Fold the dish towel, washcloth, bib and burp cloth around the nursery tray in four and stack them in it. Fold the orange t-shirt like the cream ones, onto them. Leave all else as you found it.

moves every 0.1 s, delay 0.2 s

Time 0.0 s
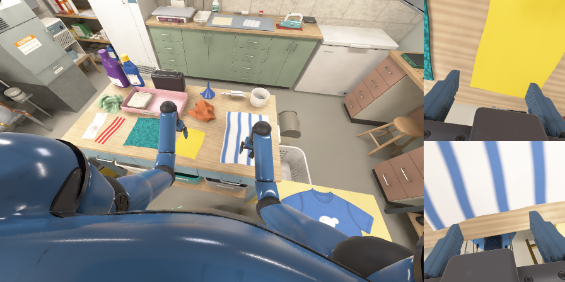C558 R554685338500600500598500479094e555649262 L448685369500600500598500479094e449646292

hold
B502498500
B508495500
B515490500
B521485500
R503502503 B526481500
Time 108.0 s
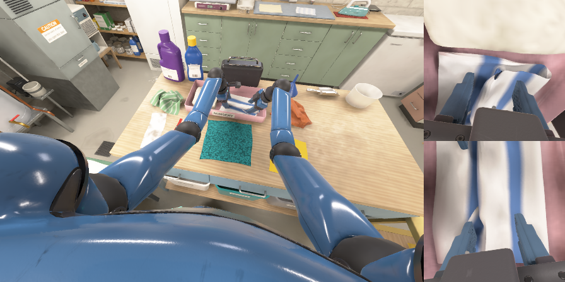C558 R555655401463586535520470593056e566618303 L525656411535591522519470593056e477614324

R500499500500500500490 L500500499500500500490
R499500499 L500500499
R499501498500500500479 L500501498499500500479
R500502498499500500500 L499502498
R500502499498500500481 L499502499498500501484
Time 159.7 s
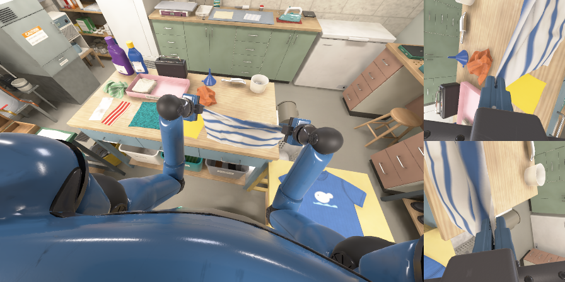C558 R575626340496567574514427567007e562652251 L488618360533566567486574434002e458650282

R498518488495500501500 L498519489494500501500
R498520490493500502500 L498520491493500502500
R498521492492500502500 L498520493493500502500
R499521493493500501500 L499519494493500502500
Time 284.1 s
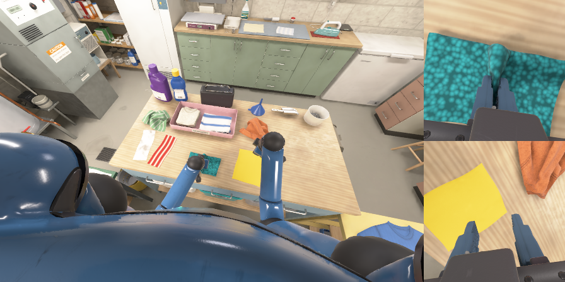C558 R561667337509592538554464576048e556654246 L486708336509590542598500479010e444654240

L500479500
L500478500
L500477501
L500475502
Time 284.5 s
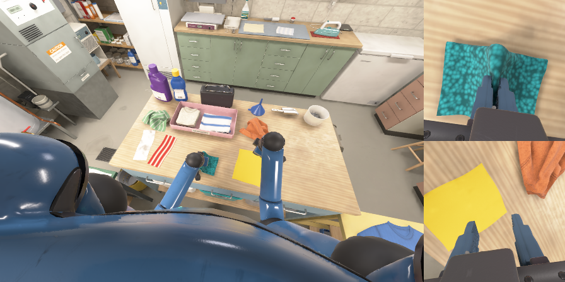C558 R561667337509592538554464576048e556654246 L486699336509590542598500479010e444654240

L501473502
L502473504
L502473505
L502473506
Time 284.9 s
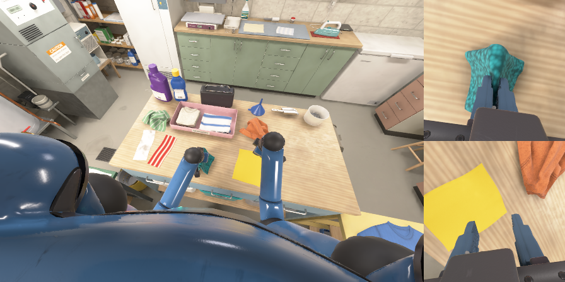C558 R561667337509592538554464576048e556654246 L486685338510590543598500479010e445655243

L503474508
L504477510
L505479512501500500500
L508479516501499500500
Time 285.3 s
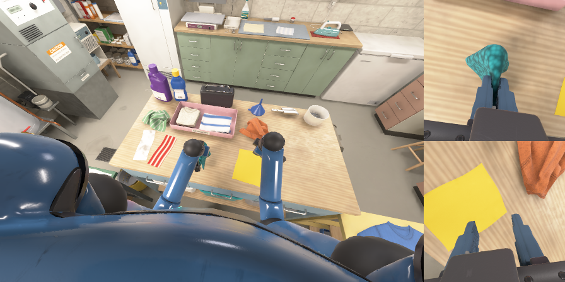C558 R561667337509592538554464576048e556654246 L488676341509590542598500479010e449655250

L511480519501499500500
L513481523501499500500
L515482525
L516483527
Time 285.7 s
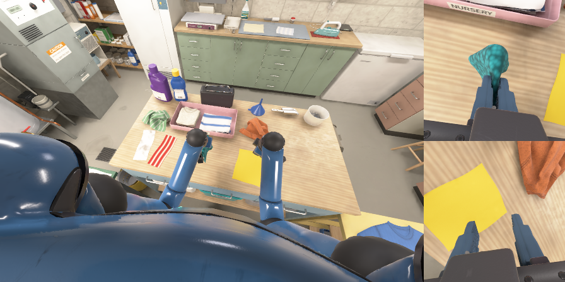C558 R561667337509592538554464576048e556654246 L492667349509589544598500480010e455654262

L515485527501499500500
L514487527
L514488527501499499500
L513490526
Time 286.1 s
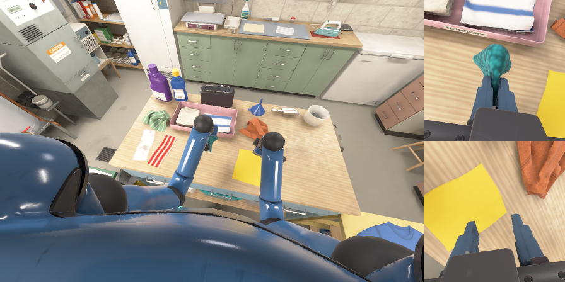C558 R561667337509592538554464576048e556654246 L499660361508589545598501481010e462651276

L512492524
L511493524501500500500
L511493524
L511493524501499500500
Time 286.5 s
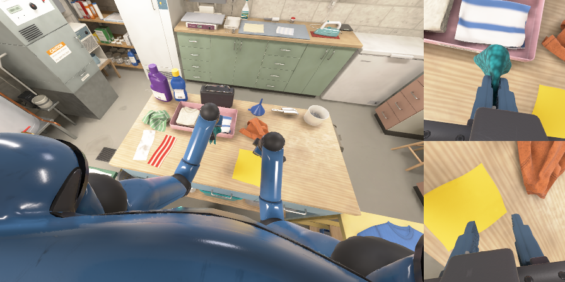C558 R561667337509592538554464576048e556654246 L504657373509589545598500481010e468647286

L511494524
L511495523
L510495523501500499500
L509495522
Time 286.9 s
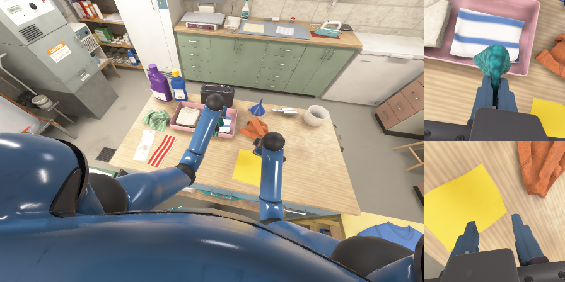C558 R561667337509592538554464576048e556654246 L510654385508588546598500482010e472642295

L508496521501499500500
L508497520
L508497519
L508497518
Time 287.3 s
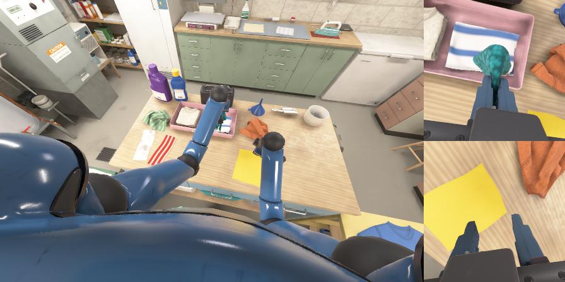C558 R561667337509592538554464576048e556654246 L513653393508588547599500483010e476636302

L507498517
L506499516
L505499513
L503499507
